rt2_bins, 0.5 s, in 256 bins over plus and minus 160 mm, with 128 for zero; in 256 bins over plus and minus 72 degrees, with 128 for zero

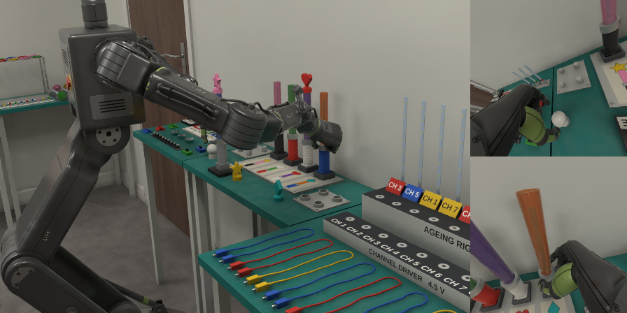R 629 -130 861, 21 63 -75, 95 -32 0, 21, tips 15 22 124, 15 72 126, 6 43 74, -10 40 66, -21 39 59. L 405 259 826, 0 0 -100, -84 -54 0, 33, tips 15 -14 124, 15 -80 125, 6 -43 74, -10 -40 66, -22 -39 59. Base. Camera -184 -1518 1352, 34 89 -31, 93 -37 -6

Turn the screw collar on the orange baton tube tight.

0 128 128 128 128 128 87 248 128 135 127 129 120 126 128 128 126 128 128 126 129 128 126 128 128 128 128 128 128 167 128 128 128 128 128 128 128 128 128 128 128 128 128 128 128 128 128 128
